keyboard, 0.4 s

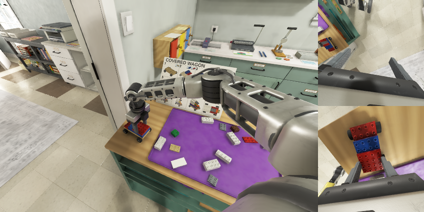R -92 492 395, 0 100 0, 55 0 83, 56. L -395 139 91, 0 100 0, -91 0 -41, 110. Base. Head -24 42. Camera 561, 0 67 74, 100 0 0

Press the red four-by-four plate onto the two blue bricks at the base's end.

R> a3 r16 w4 i1 z14
